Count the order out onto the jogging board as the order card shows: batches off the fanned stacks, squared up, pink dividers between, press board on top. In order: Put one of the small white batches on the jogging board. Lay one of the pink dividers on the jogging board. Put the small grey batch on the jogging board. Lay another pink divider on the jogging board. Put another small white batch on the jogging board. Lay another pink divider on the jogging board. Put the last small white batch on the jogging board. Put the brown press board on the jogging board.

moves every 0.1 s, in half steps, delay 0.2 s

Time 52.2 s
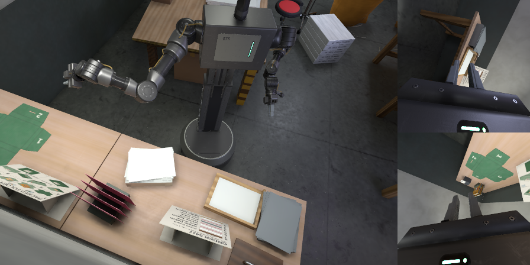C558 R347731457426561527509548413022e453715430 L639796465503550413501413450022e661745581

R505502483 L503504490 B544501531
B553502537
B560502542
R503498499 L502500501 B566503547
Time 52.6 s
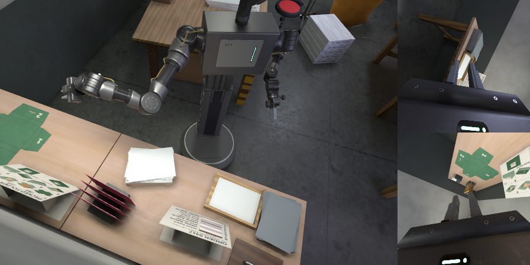C558 R355732422424562520516548414022e463715405 L645796455511550414506413450022e658745572

B569503549
R503498497 B570503550
B570503549
B567503548
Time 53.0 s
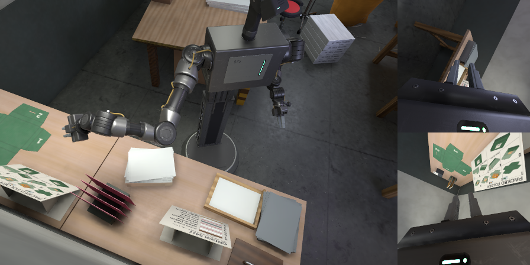C558 R378731360422562508529548418022e483715365 L659796438524550417513414452022e654745558

B562503545
B554502538
B546502531
B535501524
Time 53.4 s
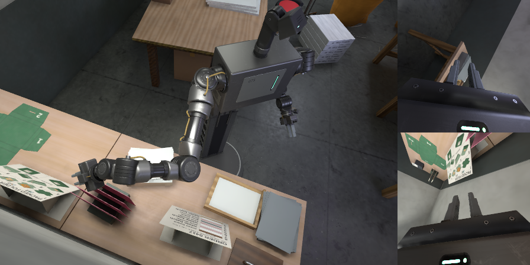C558 R403731314421561499539549422022e508715331 L673797425533550420519414453022e652745544

R496500507 B523501517
R493498510 L497498503 B511501507
R493498510
L496498505
